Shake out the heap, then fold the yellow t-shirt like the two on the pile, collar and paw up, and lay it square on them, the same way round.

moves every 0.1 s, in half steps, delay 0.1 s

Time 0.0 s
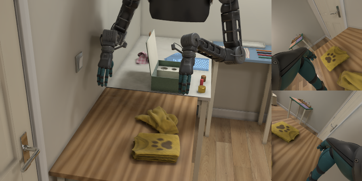C525 R464674652500600499481499402096t515488623i521606624m504606625r487607622e471651764 L557669623500600499519500598096t515512623i521394624m504394625r487393622e634654693

hold
R500496500 L500496500
R500484500e500484500 L500484500e500484500
R500466500e500466500 L500466500e500466500
R500450500e498454499 L498450499e498454499
R500446500e497454496 L500446500e497454496
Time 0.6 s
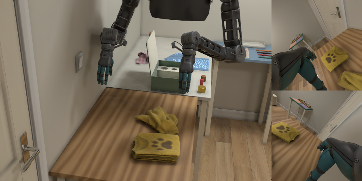C525 R464670652500600499481499402096t515488623i521606624m504606625r487607622e471645764 L557664623500600499519500598096t515512623i521394624m504394625r487393622e633648693

R500448500e497456496 L500446500e497456496
R500454500e499456497 L500454500e498456499
R500456500e500456500 L500458500e500456500
R500458500e500456500 L500458500e500456500
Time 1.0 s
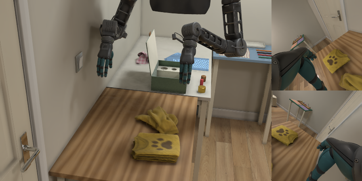C525 R464660652500600499481499402096t515488623i521606624m504606625r487607622e471638764 L557655623500600499519501598096t515512623i521394624m504394625r487393622e633642693

R500458500e500456500 L500458500e500456500
R500460500e502456501 L500458500e500456500
R500466500e503456502 L500466500e503456504
R500480500e503468502 L500480500e504468505
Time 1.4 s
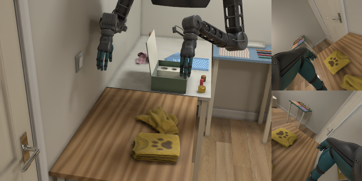C525 R464652652500600499481499402096t515488623i521606624m504606625r487607622e471630764 L557646623500600499519500598096t515512623i521394624m504394625r487393622e633633693

hold
hold
R500500500
hold
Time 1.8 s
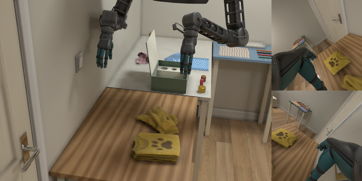C525 R464649652500600500481499402096t515488623i521606624m504606625r487607622e471625764 L557644623500600500519500598096t515512623i521394624m504394625r487393622e634629693

hold
R504502505 L504506509500508500500r500501500
R510506508500498500500t500501500i500499500r500499500 L508512518500516500500t500499500r500502500
R516512513500496500500m500499500 L515520531500526500500t500494502i500503501m500502500
R518516517500496500500r500499500 L514524540500534500500t500498501m500503500r500502500
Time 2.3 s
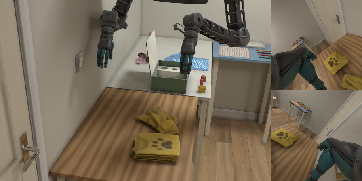C525 R465650653500600499481499402096t515489623i521605624m504606625r487606622e472625766 L558645625500600499526500596096t515511623i521394624m504394625r487395622e639628695

R522516519500496500500m500498500r500499500 L518526546500538500500
R522516519500496500500t500501501i500499501m500498500r500499500 L518528546502538501500t500499500m500501500r500502500
R522516519500496500500 L519526545502536501500t500499500i500501500m500502500
R522516519500496500500m500499500r500499500 L518526542502538501500t500498500i500502500m500501500r500503500
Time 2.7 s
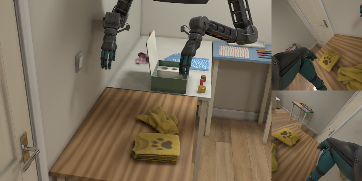C525 R469653657500600499484499401096t515489623i521605624m504605625r488605622e474624769 L561650633501600499548500588096t515509624i521397625m504396625r488396622e649626699

R522516519500496500500m500499500 L519528545500538500500t500494502i500504501m500502500r500502500
R520516518500496500500t500502501i500498501r500498500 L519528545500538500500t500497500i500502500m500503500r500503500
R520518518500496500500t500501500i500499500m500499500r500499500 L516526545501538503500t500493502i500505501
R523518517500496500500t500502500r500499500 L517526544502538501500t500500499i500502499m500504500r500502500
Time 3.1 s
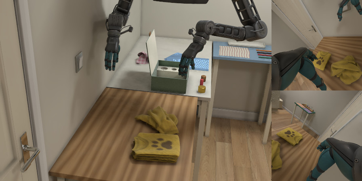C525 R474657661500600499487499401096t515491624i521603625m504603625r488603622e476623775 L565656643501600499571500570090t515505625i521401626m504399625r488400622e664619702

R523516517500496500500t500505501i500498500m500498500 L520528543500536500500t500492502i500504501
R522516519500496500500t500501500i500503499m500499500r500499500 L519528545500536500500t500502498i500500499m500503500r500502500
R522516519500494500500i500503499m500498500 L519528545502538501500t500501500i500502500r500502500
R522516519i500503499r500498500 L517526544502538501500t500493501i500506500m500504500r500503500
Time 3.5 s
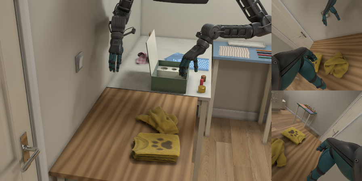C525 R478660665500600499490499401090t515494625i521597627m504602625r488602622e478621780 L569662652500600499587500549082t515501625i521404626m504403625r488402622e673612701

R520516518500496500500t500504501i500503499 L518526542500538500500t500499500i500501500m500502500
R522516519500496500500t500501500i500502499m500498500r500498500 L517528544500538500500t500488501i500506501m500504500r500503500
R522516519500496500500t500504501i500505499 L517528544502538501500t500504498i500498499m500501500
R522516519500496500500t500499500i500504499 L517526544502538501500t500503498i500500499m500502500r500503500
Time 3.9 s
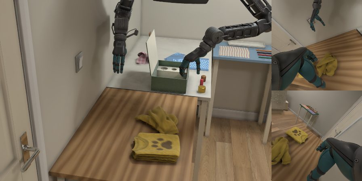C525 R483664668500600499493499400088t515495625i521596627m504600625r488600622e480619784 L572667661500600499597500524072t515495626i521409626m504406625r488405621e678605699

R520518518500496500500i500503499r500499500 L517526544502538501500t500507499
R522518519501496498500t500499499i500501499m500499500 L519528545500538500500t500495500i500505500m500505500r500502500
R522516519501496498500r500499500 L517528544500536500500t499500500i500501500m500501500
R522516519500494500500t500501500m500498500r500498500 L517526544500536500500t500492500i500505501m500502500r500502500
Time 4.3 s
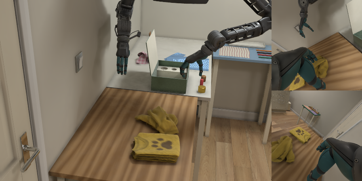C525 R487667672500600499496499400087t515495625i521596627m504599625r488600622e482617787 L576673670500600499600500497073t515498625i521410625m504409625r488407621e681602697

R520516518 L517526544502538501500t500500499i500499500
R520518518500496500500t500505501i500507498 L519528545502538501500t500496500i500505500m500503500r500503500
R523518517500496500500t500513501i500502499m500497500 L519528545500538500500t500502500i500499500m500501500
R522516519500494500500t500501499i501503498m500499500r500499500 L517526544500538500500t500493500i500504500m500503500r500503500
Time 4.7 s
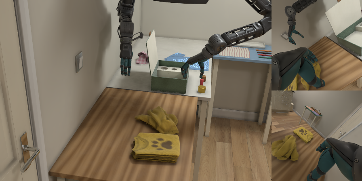C525 R491671676500600499499499400084t516498625i520597627m504597625r488598622e483615790 L579678679500600500596500471068t515494625i521413625m504411625r488410621e682600695

R522516519t499497499i501502499m500499500 L517526544500538500500t500501500i500499500m499500500
R522516519500496500500t499494499i501504498r500498500 L516526545500538500500t500494500i500505500m500502500r500503500
R522516519502496501500t500498500i500505498m500499500 L516526545500538500500t500501500i500500499m500501500r500502500
R520516518502496501500t500501500r500498500 L517528544500538500500t500493500i500504500m500503500r500502500
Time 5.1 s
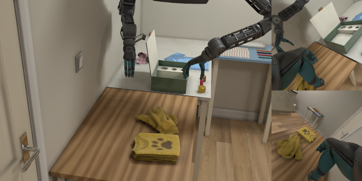C525 R496674679500600499502499400082t515498624i521595627m504596625r488597622e485613793 L583684688500600499585500447063t515492625i521415626m504412625r488413621e681601694

R522516519501496498500i500506498 L517528544502538501500t500500499i500499500
R522518519501496498500t500509501i500504499m500498500 L518526542501536498500t500495500i500504501m500502500r500502500
R516514516500496500500t500501500i500505498m500499500 L513520535501530498500t500502500i500499500
R513510510t500503500i500502499m500499500 L509514525500522500500m500501500
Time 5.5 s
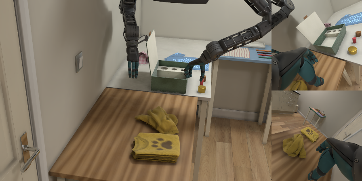C525 R500678683500600500505500400078t515502625i521596627m504594625r488595622e487612795 L586689696500600500568500427057t515488624i521417626m504415625r488414621e678604694

Rt500511500i500499500m500496500 L507508513500512500500i500498500
R503502502t500497500i500498498m500501500 L504504505
Rt500503500i500505499m500498500
Rt500491499i501504497m500502500
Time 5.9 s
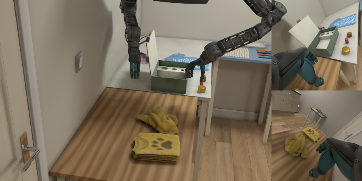C525 R501678684500600500506500400072t515506625i521593627m504593625r488595622e487611796 L587691699500600500562500422060t515490625i521415626m504415625r488415621e678604694

Ri500500498
Ri500497499 B503500500
B511500500
B524500500
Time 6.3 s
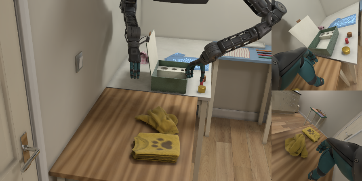C525 R501678684500600500506500400079t515500624i521594625m504594625r488595622e487611796 L587691699500600500563500422060t515490625i521415626m504415625r488415621e678604693

B538500500
B549500500
B558500500
B564500500
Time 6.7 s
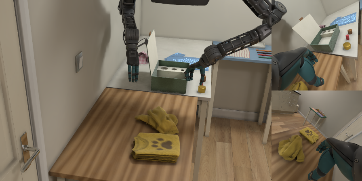C525 R498678668500600500506500400080t515499624i521594625m504594625r488595622e483611777 L584691683500600500563500422060t515490625i521415626m504415625r488415621e674604675

B568500500
B569500500
B567500499
B562500499
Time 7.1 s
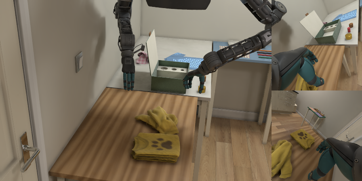C525 R492678641500600500506500400080t515499624i521594625m504594625r488595622e478611750 L578691656500600500563500422060t515490625i521415626m504415625r488415621e669604647

B555500500
B545500500
B533500500
B520500500
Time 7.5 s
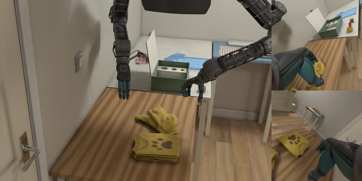C525 R488678620500600500506500400080t515499624i521594625m504594625r488595622e474611731 L574691634500600500563500422060t515490625i521415626m504415625r488415621e665604628

B508500499
B501500496
B498500489
B499500481
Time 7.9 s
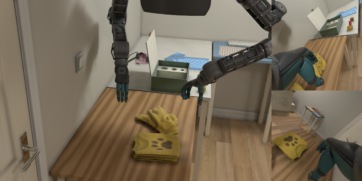C525 R487678618500600500505500400080t515499624i521594625m504594625r488595622e474611730 L573691631500600500562500421060t515490625i521415626m504415625r488415621e664604625

B500500473
B501500466
B501500459
B501500453
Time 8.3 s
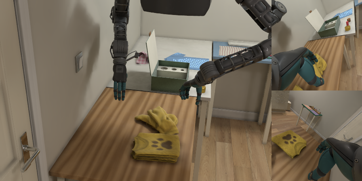C525 R484678622500600500498500400080t515499624i521594625m504594625r488595622e478611734 L571691630500600500557500418060t515490625i521415626m504415625r488415621e661604618

B500500446
B500500440
B500500434
B500500430
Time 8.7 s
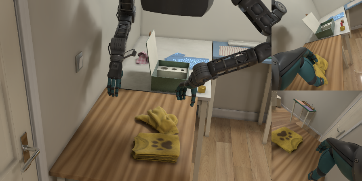C525 R477678632500600500484500401080t515499624i521594625m504594625r488595622e488611744 L564691627500600500544500410060t515490625i521415626m504415625r488415621e652604602

B500500425
B500500421
B500500417
B500500414
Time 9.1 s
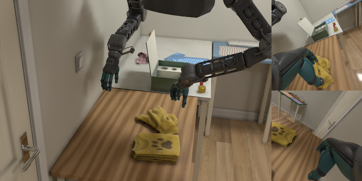C525 R470678649500600500461500408080t515499624i521594625m504594625r488595622e509611757 L553691624500600500522500402060t515490625i521415626m504415625r488415621e630604577

B500500412
B500500411
B500500410
B500500409
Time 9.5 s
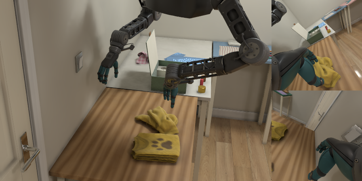C525 R467678669500600500440500420080t515499624i521594625m504594625r488595622e531611763 L541691624500600500497500400060t515490625i521415626m504415625r488415621e604604559

B500500409
B500500410
B500500412
B500500414
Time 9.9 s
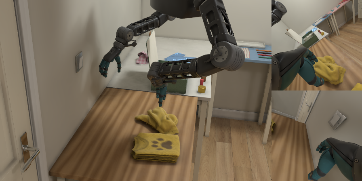C525 R468678689500600500421500438080t515499624i521594625m504594625r488595622e555611764 L530691627500600500472500404060t515490625i521415626m504415625r488415621e574604549

B500500417
B500500420
B500500424
B500500428
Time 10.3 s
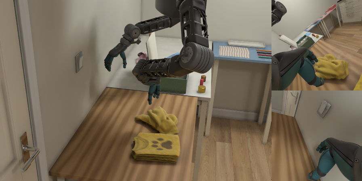C525 R475678707500600500409500458080t515499624i521594625m504594625r488595622e576611760 L520691632500600500450500413060t515490625i521415626m504415625r488415621e545604546

B500500433
B500500439
B500500445
B500500451
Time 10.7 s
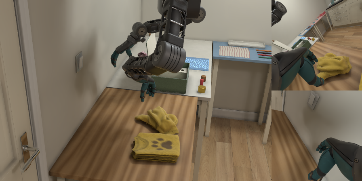C525 R482678718500600500404500474080t515499624i521594625m504594625r488595622e588611755 L514691637500600500437500423060t515490625i521415626m504415625r488415621e528604547

B500500458
B500500465
B500500472
B500500479
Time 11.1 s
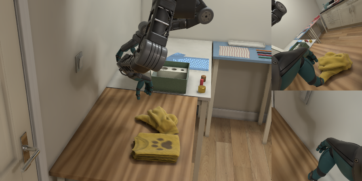C525 R488678727500600500401500487080t515499624i521594625m504594625r488595622e599611749 L509691642500600500427500432060t515490625i521415626m504415625r488415621e510604551

B500500487
hold
hold
hold
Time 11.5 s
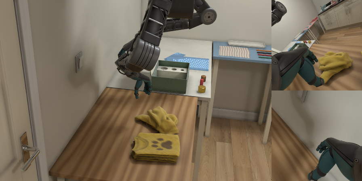C525 R490678729500600500401500490080t515499624i521594625m504594625r488595622e601611747 L508691643500600500425500434060t515490625i521415626m504415625r488415621e508604552

L500518504500498500500i500501500
L499538506500496500500i500499500r500501500
L498562512500492500500t500495500i500502500m500502500
L497578514500490500500t500501500i500499500m501500500
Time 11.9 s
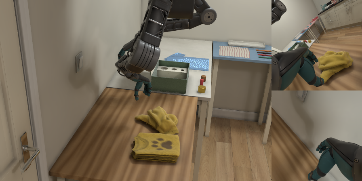C525 R490678728500600500401500490080t515499624i521594625m504594625r488595622e601611747 L508696644500600500426500433060t515490625i521415626m504415625r488416621e508607555

L497588517500488500500t500494500i500503500m500502500
L497590517500488500500t500501500i500499500m500501500r500501500
L497590517500488500500t500496500i500502500m500502500
L497586517500488500500t500495500i500503500m500502500
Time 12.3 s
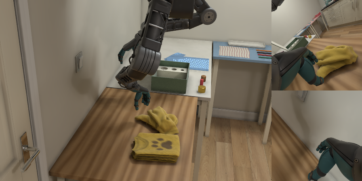C525 R490678728500600500401500490080t515499624i521594625m504594625r488595622e601611747 L507714647501600500432500427055t515487625i521416626m504417625r488416621e510616564

L497570514501490503500t500496500
L497552510501494503500t500501500i500501500m500501500
L498528503500496500500t500505500i500499500m500499500
L499510502500498500500
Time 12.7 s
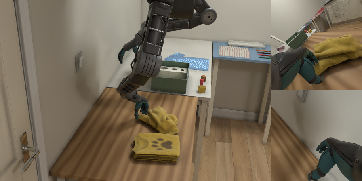C525 R490678728500600500401500490080t515499624i521594625m504594625r488595622e601611747 L507727650500600500436500423050t515484625i521419626m504419625r488417621e512621570

hold
hold
hold
L501502498
L501508498
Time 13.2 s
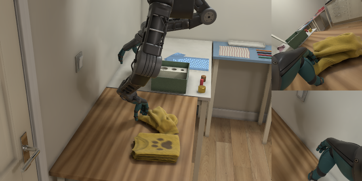C525 R490678728500600500401500490080t515499624i521594625m504594625r488595622e601611747 L507727650500600500437500423055t515488625i521418626m504418625r488417621e512621570

L500512500
L501512503
L500512500
L500512500
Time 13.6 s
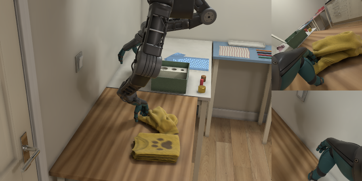C525 R490678728500600500401500490080t515499624i521594625m504594625r488595622e601611747 L507730650500600500437500423055t515488625i521418626m504418625r488417621e512621572

L500512500
L500512500
L500514500
L500512500
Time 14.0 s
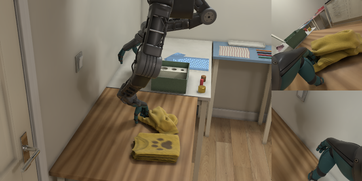C525 R490678728500600500401500490080t515499624i521594625m504594625r488595622e601611747 L507732650500600500437500423055t515488625i521418626m504418625r488417621e512622573

L500512500
L500498500
hold
L500500500
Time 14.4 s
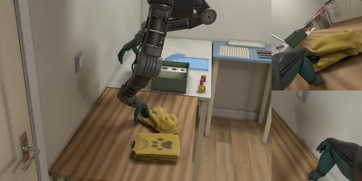C525 R490678728500600500401500490080t515499624i521594625m504594625r488595622e601611747 L507732650500600501437501423055t515488625i521418626m504418625r488417621e512622573

Li500499499
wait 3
Li500501500m500501500r500501500
Lt500496499i500503500r500506500
L500502500t501486498i500508500m500504499
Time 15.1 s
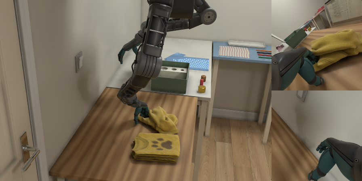C525 R490678728500600500401500490080t515499624i521594625m504594625r488595622e601611747 L507732650500600500437500423054t515488625i521418625m504418625r488418621e512622574

L500504500t500494500i500504501m500502500r500506500
Lt501485498i500510500m500506500r500505500
L498504499t499501500i500501500m500500501
L499504497t499502501i500501500m500500501r500501500
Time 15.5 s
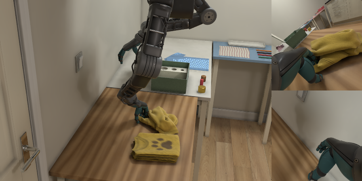C525 R490678728500600500401500490080t515499624i521594625m504594625r488595622e601611747 L507732650500600501437501423035t516474623i521425625m504423625r488425622e512623574

Lt499503501i500501500m500500501r500504500
Lt500495500i500505500m500502500
Lt500498500i500504500m500504500r500503500
Li500504500m500505500
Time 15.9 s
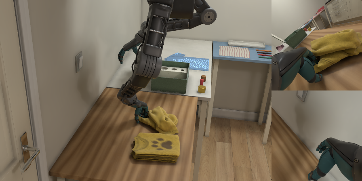C525 R490678729500600500401500490080t515499624i521594625m504594625r488595622e601611747 L507732650500600501437501422035t515475624i521427625m504425625r488428622e512623574

L499502497
Lt500493499i500504500m499500500r500502500
Lt501482495i500509498m500502499r500503500
Lt500496499i500502500m500501500r500504500
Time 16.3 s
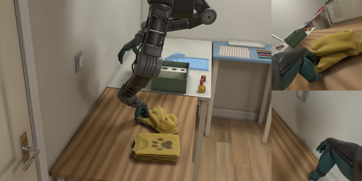C525 R490678728500600500401500490080t515499624i521594625m504594625r488595622e601611747 L507732650500600501437501422026t515470623i521431625m504428624r488430622e512623574

Lt501488497i500509498m500506500r500504500
Lt502483494i499512497m500508499
Lt502482494r500503500
L500504500t501492498i500506499r500504500
